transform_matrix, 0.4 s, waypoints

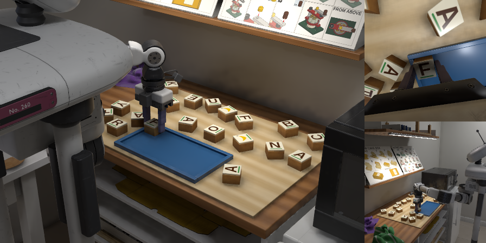R 638 130 888, 0 0 -100, -3 -100 0, 48. Base. Camera -408 -843 1624, 69 57 -45, 64 -77 0
matrix: 1.000 -0.031 -0.004 0.638 -0.031 -1.000 0.004 0.130 -0.004 -0.004 -1.000 0.888; gripper: 0.048
base: 0.000 0.000 0.000

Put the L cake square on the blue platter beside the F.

matrix: 1.000 -0.013 0.000 0.641 -0.014 -1.000 0.010 0.131 0.000 -0.010 -1.000 0.919
